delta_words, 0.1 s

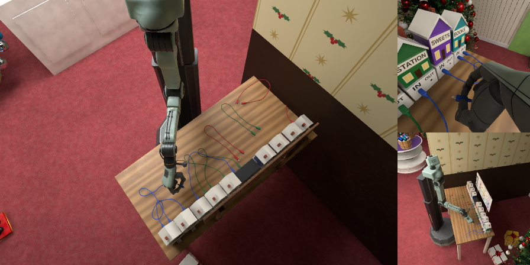R -157 1419 261, 45 88 -16, -60 16 -78, 0, tips 23 42 128, 27 68 131, 8 53 76, -13 51 68. Base. Camera 1485, -4 92 38, 100 4 0

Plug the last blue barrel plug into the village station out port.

R right 11 down 6 near 20 cw 11 tipright 1t503516491i500484490m500501500r500501500
